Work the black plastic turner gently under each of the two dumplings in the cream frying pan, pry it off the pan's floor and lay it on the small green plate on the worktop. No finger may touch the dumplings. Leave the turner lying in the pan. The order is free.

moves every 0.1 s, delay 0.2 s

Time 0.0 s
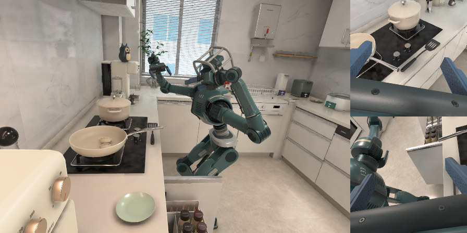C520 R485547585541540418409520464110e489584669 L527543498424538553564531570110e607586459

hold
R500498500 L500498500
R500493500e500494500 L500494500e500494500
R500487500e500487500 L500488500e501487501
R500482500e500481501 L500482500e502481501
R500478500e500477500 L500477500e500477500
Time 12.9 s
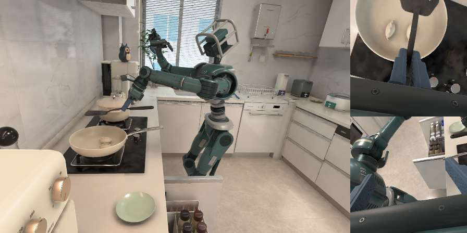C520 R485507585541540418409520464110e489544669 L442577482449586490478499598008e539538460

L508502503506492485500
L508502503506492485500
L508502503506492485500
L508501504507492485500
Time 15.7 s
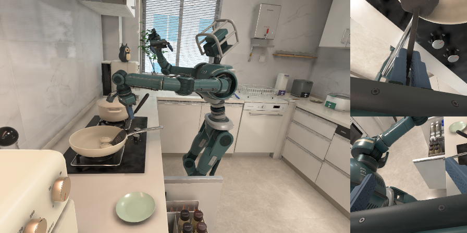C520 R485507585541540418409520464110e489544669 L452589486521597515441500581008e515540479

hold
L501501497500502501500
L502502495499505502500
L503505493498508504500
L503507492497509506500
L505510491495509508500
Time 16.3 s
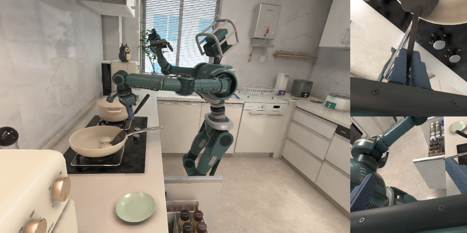C520 R485507585541540418409520464110e489544669 L452590485520597513444500583008e516540478

L505514492494508510500
L505517494493507513500
L504519495493505514500
L500518496495503513500
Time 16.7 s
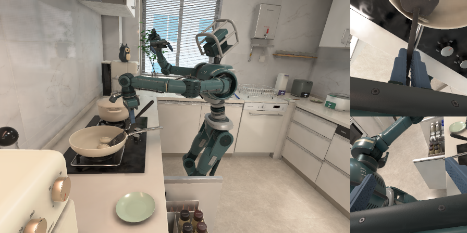C520 R485507585541540418409520464110e489544669 L454594482509600504456500590008e523541470

L495516498496501511500
L487511500497497507500
L479506502498492503500
L474502505499488501500
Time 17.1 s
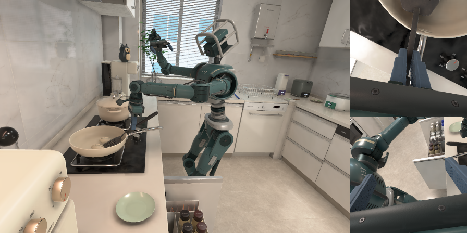C520 R485507585541540418409520464110e489544669 L454602480489599495461500592008e532544464

L474501509500485500500
L474501510500483499500
L475501510500482500500
L476503511499482500500
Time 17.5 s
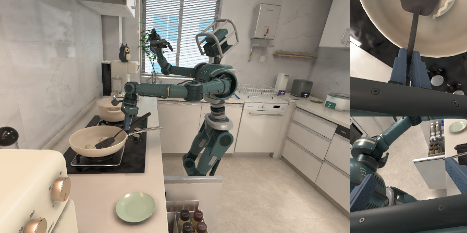C520 R485507585541540418409520464110e489544669 L444603482487599492446500584008e524545470

L477504511499482501500
L478506510498483502500
L478507508497484502500
L482509505496487503500
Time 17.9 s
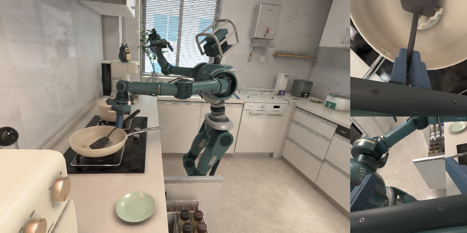C520 R486507585541540418409520464110e489544669 L433604487488598486425500566008e513546482

L487512502494491504500
L492512497494496503500
L495511494495499503500
L496508493497500502500
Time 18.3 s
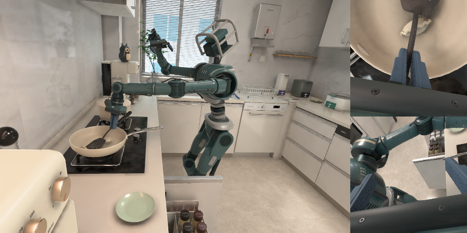C520 R485507585541540418409520464110e489544669 L425608489486596476413500549008e506548492

L497505493498500501500
L497503493499500500500
L497502494
L499500496
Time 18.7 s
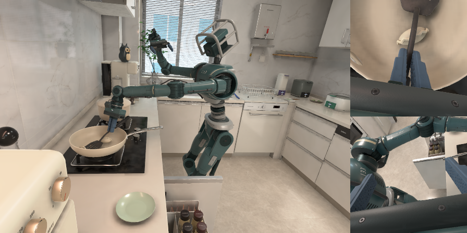C520 R485507585541540418409520464110e489544669 L423611487483594470413500548008e506549493

L501499500499500500500
L501499500498500501500
L499499499497500501500
L498499496497500501500
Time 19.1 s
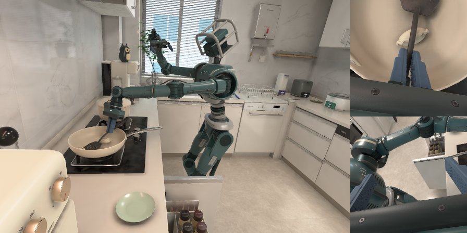C520 R485507585541540418409520464110e489544669 L422611485483593469413500548008e505550493

L496499493497500502500
L496499492497500502500
L496499493497500502500
L497499496496500502500
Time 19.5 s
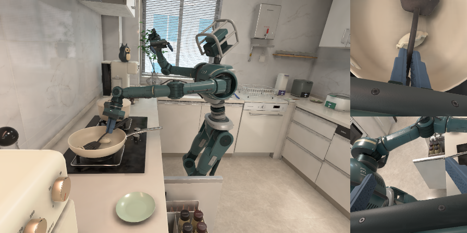C520 R485507585541540418409520464110e489544669 L421611484481592465412500548008e505550493

L498498497495500503500
L499496499494500504500
L501495501493500504500
L502494503492500504500
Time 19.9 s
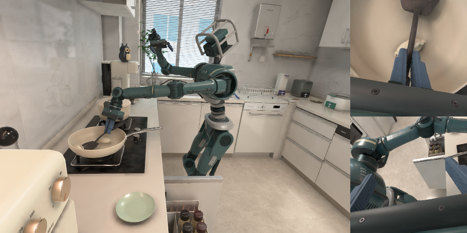C520 R485507585541540418409520464110e489544669 L420611481478589460412500548008e505550493

L502492504491500505500
L503490505493500504500
L503489505495500503500
L502489504496500502500
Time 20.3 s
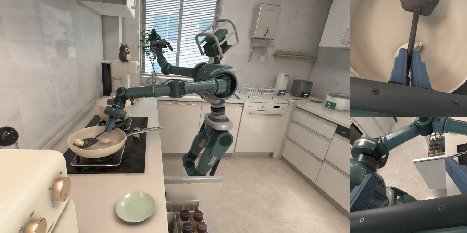C520 R485507585541540418409520464110e489544669 L421608482472582449412500548008e507548491

L501492502497500501500
L500496500
L500499500
hold
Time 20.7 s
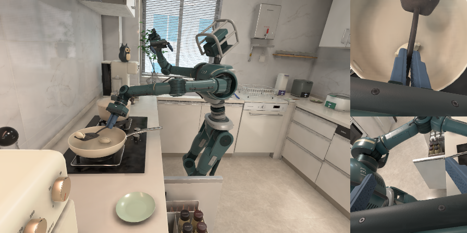C520 R485507585541540418409520464110e489544669 L422604484469577444412500548008e507545490

hold
Re501500500 L503496498e502494496
L507492495
L511489490499501501500
L516488486499502500500
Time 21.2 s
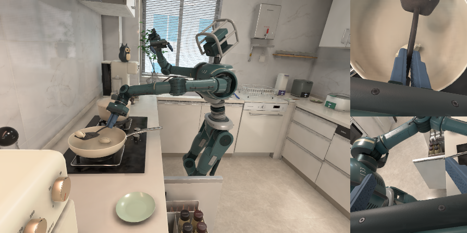C520 R485507585541540418409520464110e489544669 L422602483469577444413500548008e507544489

L522488480500503500500
L527489476500503500500
L532493471500503500500
L536496467500504500500
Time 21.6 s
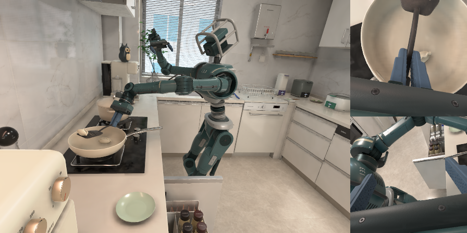C520 R485507585541540418409520464110e489544669 L430598476467577445414500552008e514540480

L538499466500504500500
L538500466499504500500
L538501466499504500500
L538503465500504500500
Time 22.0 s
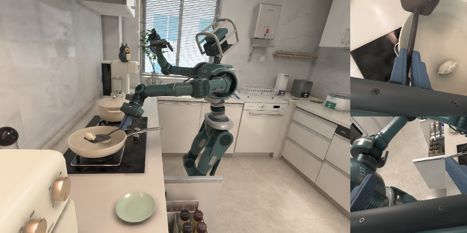C520 R485507585541540418409520464110e489544669 L446596462463577447418500557008e532539465

L537504465500504499500
L537505466500504499500
L537507466500504500500
L537508465500503500500
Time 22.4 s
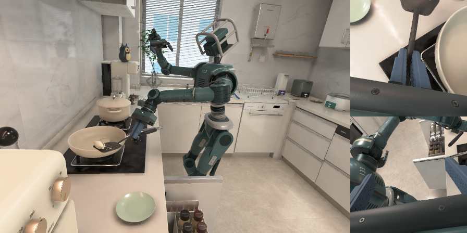C520 R485507585541540418409520464110e489544669 L463598446460577449422500562008e552541455

L537510465500503500500
L536511466500504500500e543510500
L535512467500504500500e540510504
L535513467500504499500e535509506
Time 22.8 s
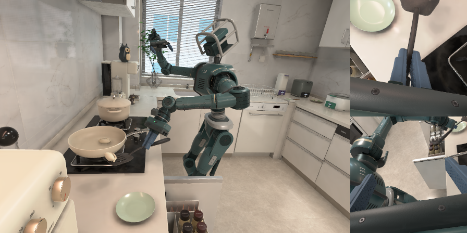C520 R485507585541540418409520464110e489544669 L479602431457577452425500567008e573545452

L531513471500503499500
L527512475500502500500
L523510479500502500500
L518508483500502500500
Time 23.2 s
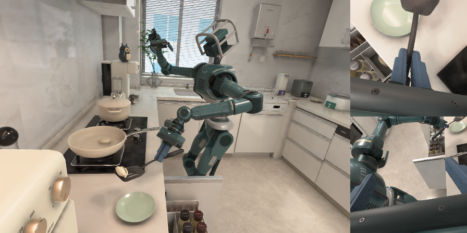C520 R486507585541540418409520464110e489544669 L493608418455577455429500571008e588548453

L512506488
L508504492500501500500
L504501496
L502500499
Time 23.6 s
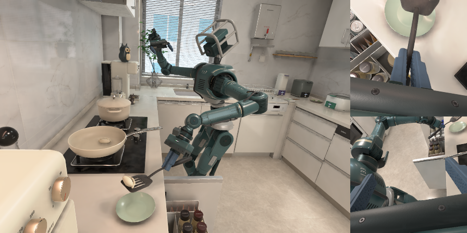C520 R485507585541540418409520464110e489544669 L500611411454577456431500572008e594549455

hold
hold
L502513502
L505526504501500499500
L507534505503500497500
